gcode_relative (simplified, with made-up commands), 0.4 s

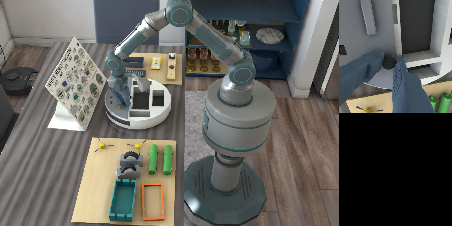R 548 34 852, -18 7 -98, -91 35 20, 22. Base. Camera 338 1475 2103, 0 -74 -67, -100 -2 2

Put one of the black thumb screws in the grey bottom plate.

G91 G1 X-0.8 Y0.4 Z-6.2 A0.0 B0.0 C0.0 S11.7
